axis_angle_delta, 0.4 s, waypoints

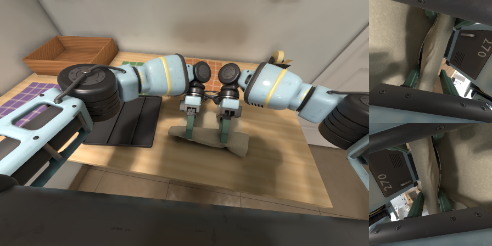R 423 -100 44, -85 7 -53, 53 -5 -85, 33. L 431 9 40, -83 6 -55, -55 6 83, 48. Base. Head 5 55. Camera 209 6 428, 57 5 -82, 9 -100 0

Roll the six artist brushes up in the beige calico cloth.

right position: 0.0 0.0 0.0; gripper: 3.1
left position: 0.1 0.0 0.1; rotation: -0.08 -1.00 0.00 15.9; gripper: 6.4
